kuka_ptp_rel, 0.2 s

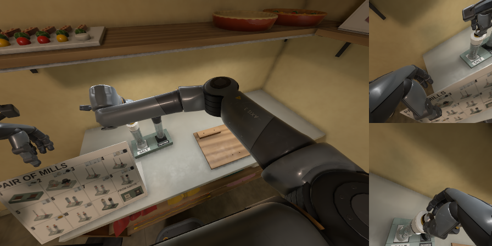R joints 88 19 -83 85 53 -87 103, 608 120 263, 1 0 -100, 96 -26 1, 26, tips 16 26 123, 26 69 124, 6 68 123, -13 42 57. L joints 54 115 -53 114 -79 71 -145, 434 358 337, -34 -9 -94, -90 -26 35, 59, tips 17 -9 124, 27 -85 125, 6 -85 125, -16 -85 121. Torso joints 780. Base. Head -16 47. Camera 127 -20 685, 66 -19 -73, -28 -96 0

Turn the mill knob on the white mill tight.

R: PTP_REL {A1 -0.89, A2 6.82, A3 -0.61, A4 5.88, A5 -0.51, A6 14.02, A7 -17.83}
R: GRIP(28.8)
R: SET_thumb({thumb_x 1.0, thumb_y -1.3, thumb_z 0.0})
R: SET_index({index_x 0.1, index_y 1.4, index_z 0.0})
R: SET_ring({ring_x 0.0, ring_y -0.5, ring_z 5.0})
L: PTP_REL {A1 0.05, A2 0.29, A3 -0.05, A4 -0.33, A5 0.46, A6 0.01, A7 -0.60}
L: GRIP(59.8)
SET_torso({t1 -2.7})
